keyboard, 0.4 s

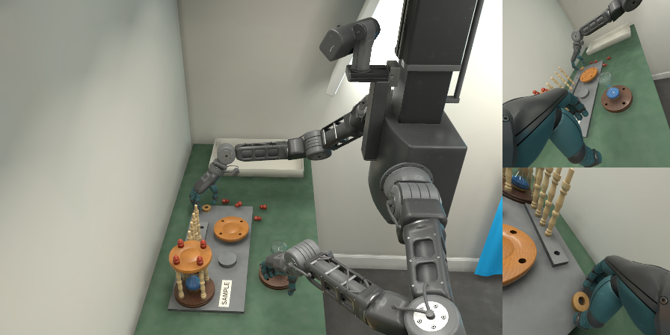R -194 1144 1446, 0 100 0, -87 0 -50, 48, tips 15 15 124, 21 78 126, 4 79 125, -13 79 122. L 73 1008 915, 0 100 1, 53 1 -85, 66, tips 15 -7 124, 21 -87 126, 4 -88 125, -12 -88 122. Base. Camera 1184, -1 56 83, 100 1 0

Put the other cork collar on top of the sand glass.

R> f10 s1 x1
